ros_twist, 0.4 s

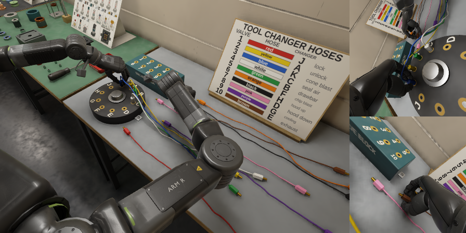R 635 -96 15, 1 0 -100, 100 3 1, 24, tips 15 27 124, 24 66 126, 6 66 125, -10 41 66, -21 39 60. L 597 171 66, 25 5 -97, -54 84 -9, 6, tips 14 -35 124, 25 -57 126, 7 -55 125, -10 -43 56, -22 -42 51. Base. Camera 53 -390 645, 60 33 -73, 49 -87 0

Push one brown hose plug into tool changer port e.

right_twist: {linear: {x: 0.001, y: 0.000, z: -0.001}, angular: {x: 0.00, y: 0.00, z: 0.00}}
right_gripper: {position: 0.024}
right_thumb: {thumb_x: 0.000, thumb_y: 0.000, thumb_z: 0.000}
right_index: {index_x: 0.000, index_y: 0.000, index_z: 0.000}
right_middle: {middle_x: 0.000, middle_y: 0.000, middle_z: 0.000}
right_ring: {ring_x: 0.000, ring_y: 0.000, ring_z: 0.000}
right_little: {little_x: 0.000, little_y: 0.000, little_z: 0.000}
left_twist: {linear: {x: -0.001, y: 0.001, z: 0.019}, angular: {x: 0.00, y: 0.00, z: 0.00}}
left_gripper: {position: 0.000}
left_thumb: {thumb_x: 0.000, thumb_y: 0.000, thumb_z: 0.000}
left_index: {index_x: 0.000, index_y: 0.000, index_z: 0.000}
left_middle: {middle_x: 0.000, middle_y: 0.000, middle_z: 0.000}
left_ring: {ring_x: 0.000, ring_y: 0.000, ring_z: 0.000}
left_little: {little_x: 0.000, little_y: 0.000, little_z: 0.000}
cmd_vel: {linear: {x: 0.000, y: 0.000}, angular: {z: 0.000}}
